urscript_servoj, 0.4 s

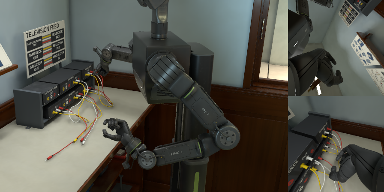R joints -47 47 60 89 46 -65 103, 230 -735 195, 63 0 -78, -47 -80 -37, 10, tips 15 23 90, 15 56 92, 6 36 62, -8 34 55, -18 33 50. L joints -49 10 1 126 -24 59 -43, 285 155 291, 91 3 41, 17 89 -43, 11, tips 14 -23 91, 14 -56 92, 6 -37 63, -8 -34 56, -18 -33 50. Torso joints 841. Base. Camera 421 1407 892, -21 -91 -36, -98 21 3
servoj([-0.8142, 0.8182, 1.0437, 1.5537, 0.7955, -1.1408, 1.7974]) # right
rq_move(222) # right
set_thumb([0.015, 0.023, 0.090]) # right
set_index([0.015, 0.056, 0.092]) # right
set_middle([0.006, 0.036, 0.062]) # right
set_ring([-0.008, 0.034, 0.055]) # right
set_little([-0.018, 0.033, 0.050]) # right
servoj([-0.8569, 0.1769, 0.0188, 2.2048, -0.4230, 1.0211, -0.7560]) # left
rq_move(221) # left
set_thumb([0.014, -0.023, 0.091]) # left
set_index([0.014, -0.056, 0.092]) # left
set_middle([0.006, -0.037, 0.063]) # left
set_ring([-0.008, -0.034, 0.056]) # left
set_little([-0.018, -0.033, 0.050]) # left
set_torso([0.841])
set_base([0.000, 0.000, 0.0000])

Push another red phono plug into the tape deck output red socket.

servoj([-0.8553, 0.7058, 1.0664, 1.6506, 0.7754, -1.1279, 1.7860]) # right
set_index([0.015, 0.056, 0.091]) # right
set_middle([0.006, 0.036, 0.061]) # right
servoj([-0.8569, 0.1768, 0.0180, 2.2051, -0.4236, 1.0204, -0.7560]) # left
set_thumb([0.014, -0.022, 0.091]) # left
set_index([0.014, -0.055, 0.092]) # left
set_ring([-0.009, -0.034, 0.055]) # left
set_little([-0.017, -0.033, 0.050]) # left
set_base([0.000, 0.000, -0.0001])
